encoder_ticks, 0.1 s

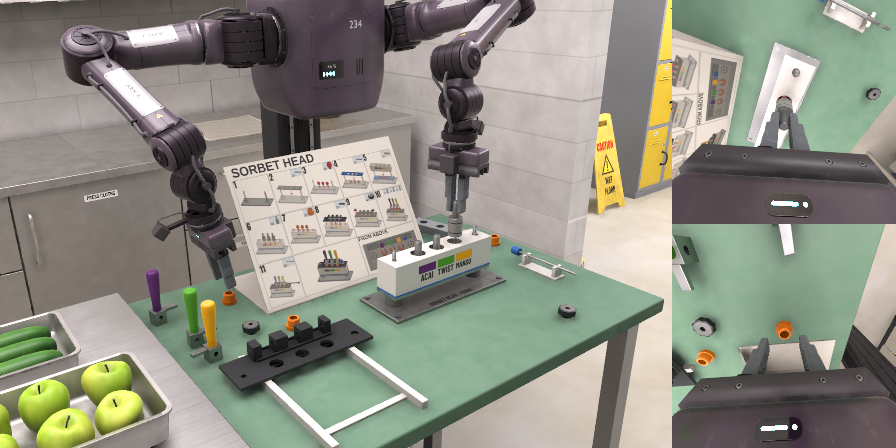R joints 90 102 -124 118 -57 -4 11, 261 -391 60, 0 21 -98, -100 0 0, 42. L joints 104 14 -114 93 -68 12 93, 475 29 176, 0 0 -100, 97 26 0, 13. Torso joints 853. Base. Camera 1336 -859 604, -77 53 -36, 57 82 -2
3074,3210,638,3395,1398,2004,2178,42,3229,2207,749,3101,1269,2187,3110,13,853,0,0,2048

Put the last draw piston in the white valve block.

3074,3210,638,3395,1398,2004,2178,42,3212,2204,742,3094,1281,2172,3107,0,853,0,0,2048
